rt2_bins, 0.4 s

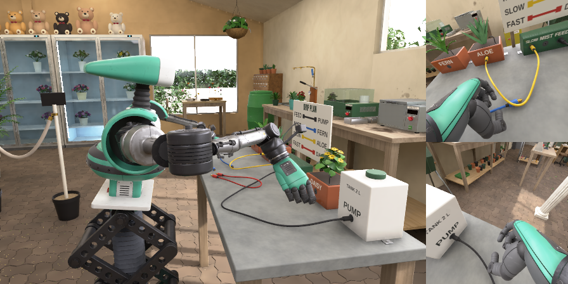R 536 -315 973, 42 21 -88, 10 -98 -19, 13, tips 17 27 107, 17 67 108, 6 43 75, -10 40 66, -21 39 60. L 448 466 892, 13 -31 -94, -95 -32 -3, 13, tips 17 -27 107, 17 -67 108, 6 -43 74, -10 -40 66, -22 -39 59. Base. Camera 151 -1088 1324, 14 97 -21, 99 -15 -2

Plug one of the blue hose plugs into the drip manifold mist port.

0 128 128 128 128 128 128 220 128 128 128 128 128 128 128 128 128 128 128 128 128 128 128 125 133 123 127 127 123 220 128 128 128 128 128 128 128 128 128 128 128 128 128 128 128 128 128 128
